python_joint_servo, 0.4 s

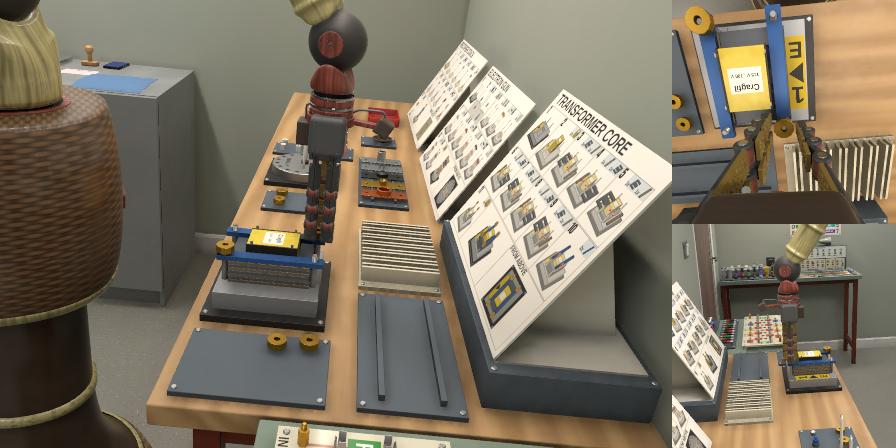R joints 38 22 34 91 0 34 170, 467 -342 100, -1 0 -100, 47 88 0, 31. Torso joints 303. Base. Camera 113 -1156 498, 39 83 -41, 92 -39 9
arm.servo_j([0.665, 0.380, 0.599, 1.584, -0.005, 0.585, 2.966])
arm.gripper.move(0.031)
torso.move(0.303)
base.move(0.000, 0.000, 0.000)

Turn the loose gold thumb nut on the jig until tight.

arm.servo_j([0.665, 0.367, 0.594, 1.589, -0.003, 0.595, 2.734])
